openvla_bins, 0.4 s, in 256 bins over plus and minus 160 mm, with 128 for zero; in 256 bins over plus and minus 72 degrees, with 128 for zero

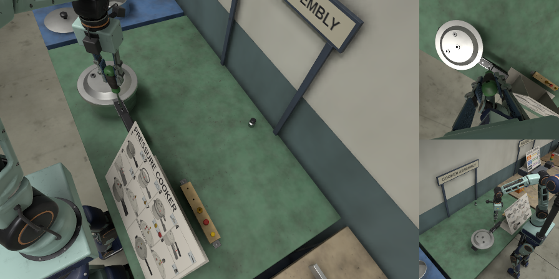R -288 -187 767, -11 50 86, 97 24 -2, 30. Base. Camera 1767, 10 -49 -86

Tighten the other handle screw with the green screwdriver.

128 129 128 120 164 190 39 128 128 128
